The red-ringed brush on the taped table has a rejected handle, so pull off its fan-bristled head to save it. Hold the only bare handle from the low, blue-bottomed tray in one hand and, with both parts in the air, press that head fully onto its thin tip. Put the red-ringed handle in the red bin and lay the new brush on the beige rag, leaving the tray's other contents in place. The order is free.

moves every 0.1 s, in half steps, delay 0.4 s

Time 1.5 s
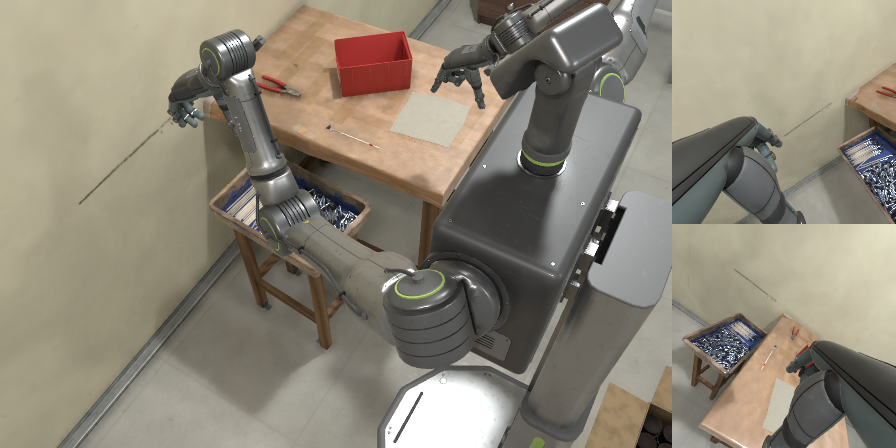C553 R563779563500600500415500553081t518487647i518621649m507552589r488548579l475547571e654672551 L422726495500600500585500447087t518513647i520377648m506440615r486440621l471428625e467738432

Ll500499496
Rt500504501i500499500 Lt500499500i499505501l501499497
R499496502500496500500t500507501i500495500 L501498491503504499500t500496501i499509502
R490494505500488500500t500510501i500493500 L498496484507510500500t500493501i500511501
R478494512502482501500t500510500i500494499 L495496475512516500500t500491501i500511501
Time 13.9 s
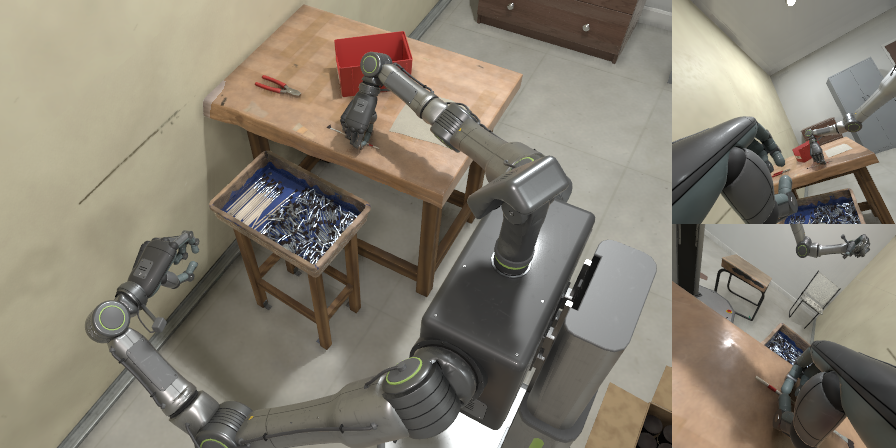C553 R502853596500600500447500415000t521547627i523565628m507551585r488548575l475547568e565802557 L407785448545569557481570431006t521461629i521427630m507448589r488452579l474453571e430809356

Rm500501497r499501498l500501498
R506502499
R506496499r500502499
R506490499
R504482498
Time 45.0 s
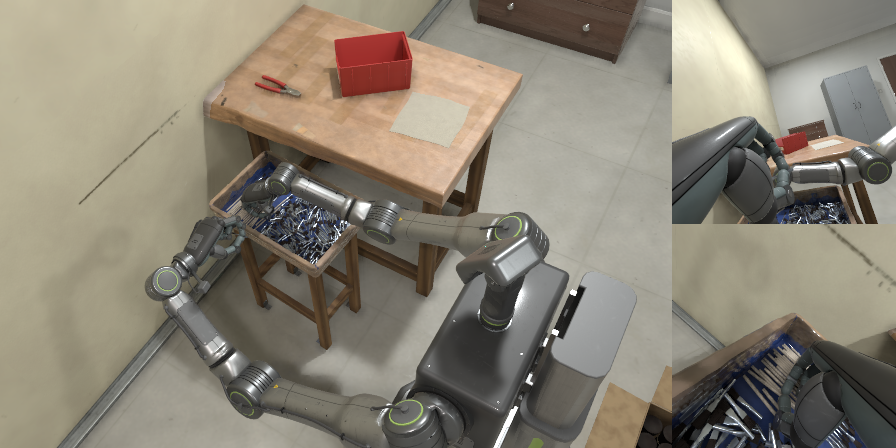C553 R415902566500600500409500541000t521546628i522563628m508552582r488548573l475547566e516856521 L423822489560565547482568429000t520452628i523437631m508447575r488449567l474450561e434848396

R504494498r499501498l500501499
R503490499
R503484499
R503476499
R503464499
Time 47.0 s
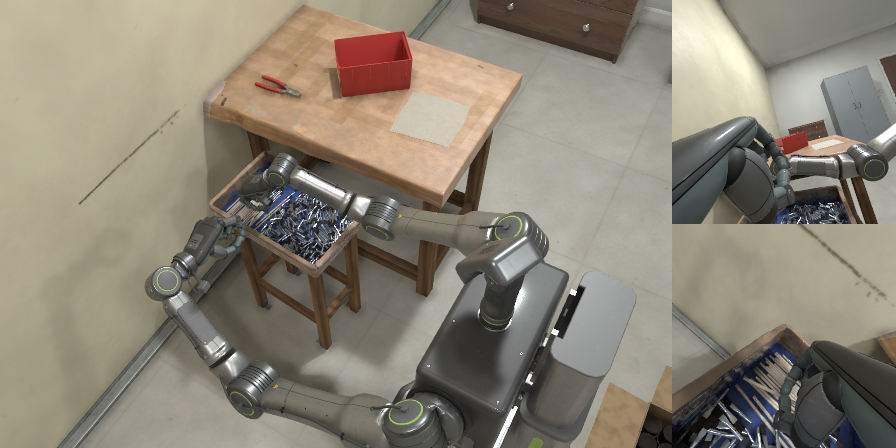C553 R415892566501600500409501541000t520546628i523563630m508553577r488550569l474549562e516853523 L423822489560565547482568429000t521452628i523437631m508447575r488449567l474450561e434848396

hold
hold
hold
hold
hold
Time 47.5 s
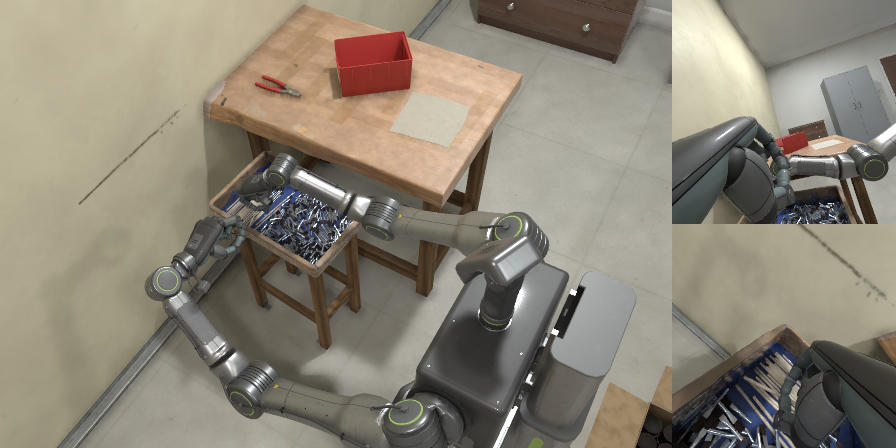C553 R415892566501600500409501541000t520546628i523563630m508553577r488550569l474549562e516853523 L423822489560565547482568429000t521452628i523437631m508447575r488449567l474450561e434848396

hold
hold
R504494498 L501494498
R504486498e497484501 L501486498e501484503
R503472499e497470501 L501474498e501472503
R501456498e496454499 L503458499e501458503
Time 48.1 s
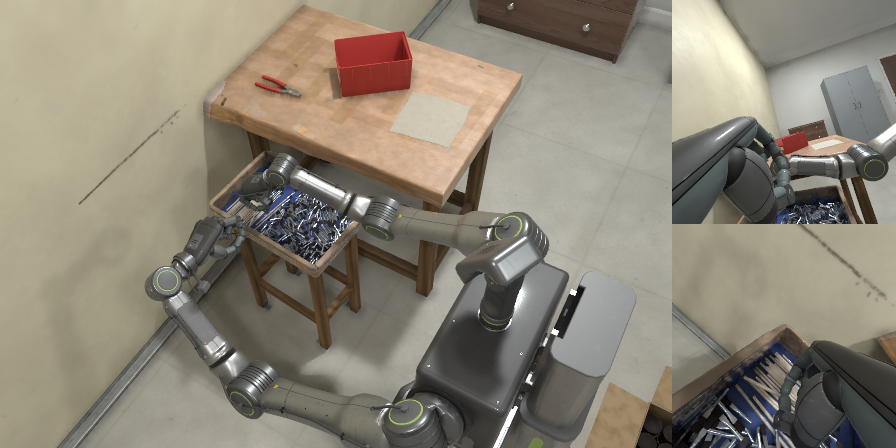C553 R415892566501600500409501541000t520546628i523563630m508553577r488550569l474549562e516853523 L423822489560565547482568429000t521452628i523437631m508447575r488449567l474450561e434848396

R501442498e496444499 L504446498e498446503
R501434498e494438501 L503436499e498438503
R501434498e494436501 L501436498e498438503
R503438499e496438499 L501438498e498438503
R503442499t501503499i500496497e496438499 L501442498e499440502
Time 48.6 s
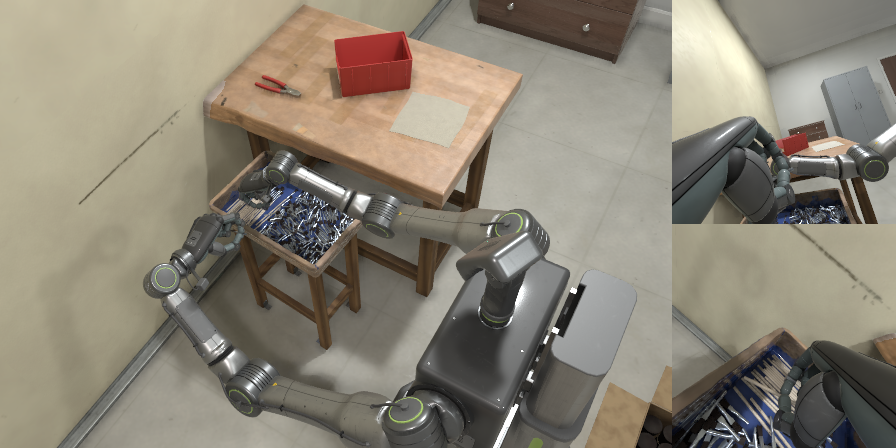C553 R415888566501600500409501541000t520546628i523563630m508553577r488550569l474549562e516851523 L423818489560565547482568429000t521452628i523437631m508447575r488449567l474450561e434846396

R503444499e496438499 L501444498e501442503
R502442497e496438499 L504442498e501442503
R502442497e496438499 L504444498e501442503
R502440497e496438499 L504442498e501440503
R501442498e496438499 L501442498e501440503
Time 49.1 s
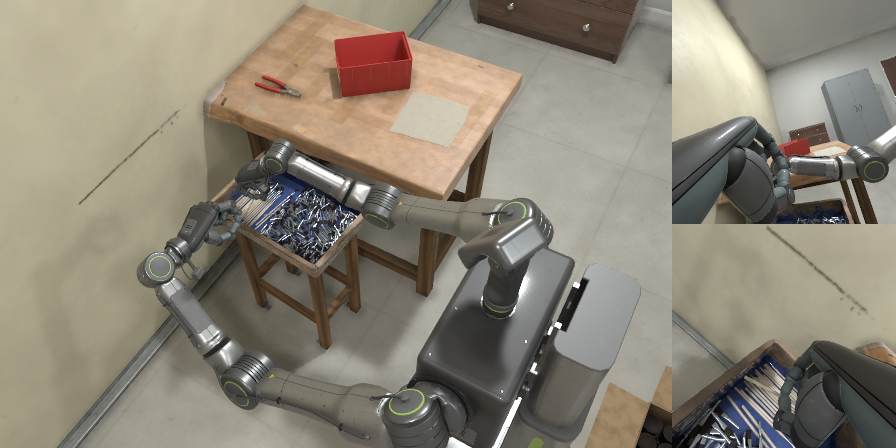C553 R415877566501600500409500541000t520546628i522563630m508553577r488550569l474549562e516840523 L423806489560565547482568429000t521452628i523437631m508447575r488449567l474450561e434835397

R503444499e496438499 L501444498e501442503
R503446499e496438499 L501446498e501442503
R503444499e496438499 L501444498e501442503
R502442497e496438499 L503442499e501442503
R502442497e496438499 L503442499e499440504
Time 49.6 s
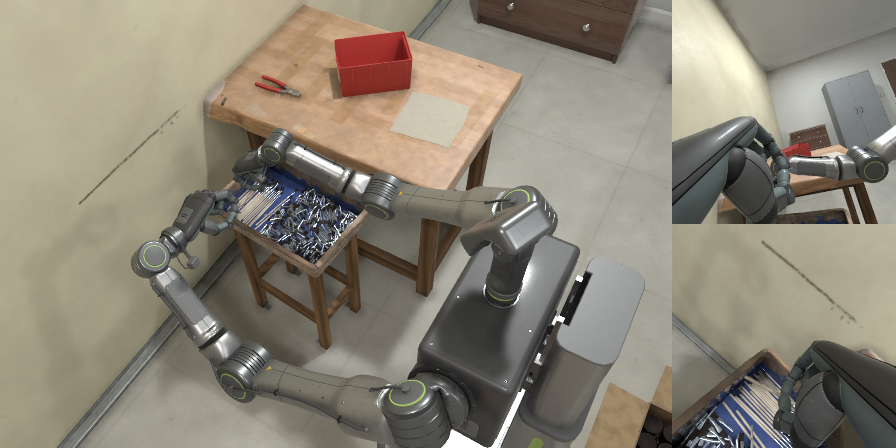C553 R415866566501600500409500541000t521546628i522563630m508553577r488550569l474549562e516830523 L423796489560565547482568429000t521452628i523437631m508447575r488449567l474450561e434824396

R501442498e496438499 L503444499e501440503
R501444498e496438499 L504444498e501442503
R503444499e496438499 L502446497e501444503
R503444499e496438499 L502446497e501442503
R504446498e496438499 L501446498e501442503
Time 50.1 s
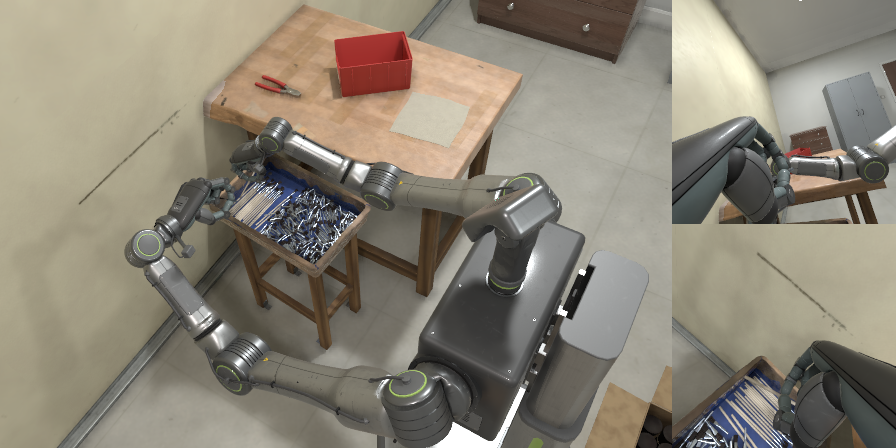C553 R415855566501600500409500541000t521546628i522563630m508553577r488550569l474549562e516819523 L423785489560565547482568429000t521452628i523437631m508447575r488449567l474450561e434814396

R504452498e497440498 L501452498e503446502
R502464497e497450498 L503464499e503456502
hold
hold
R501494498 L501494498
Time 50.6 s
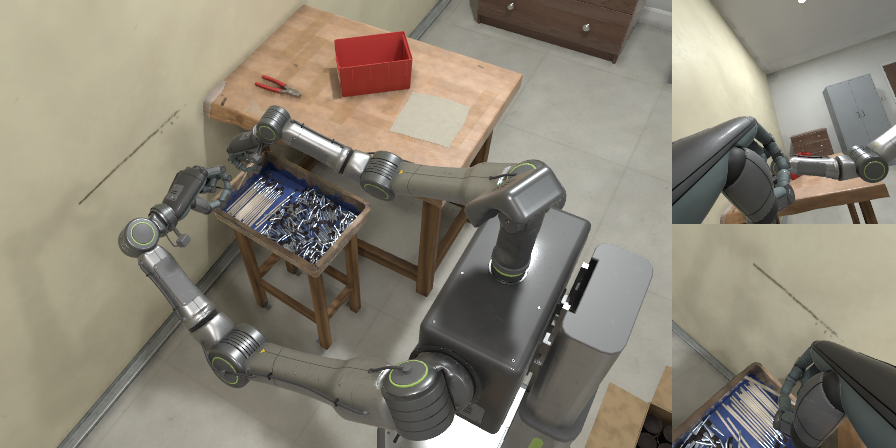C553 R415845566501600500409501541000t521546628i522563630m508553577r488550569l474549562e516809523 L423775489560565547482568429000t521452628i523437631m508447575r488449567l474450561e434803396

hold
hold
hold
hold
R509486487498494503500t501505498i501494496
